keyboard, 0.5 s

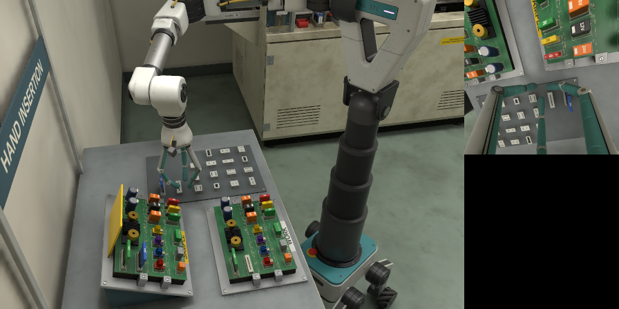R -143 808 909, 4 100 -2, -85 5 52, 26, tips 0 -18 200, 15 10 199, -20 11 200. Base. Camera 892, 0 61 79, 100 1 0

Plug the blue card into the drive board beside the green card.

> a50 f3 w34 q27 j1 x1
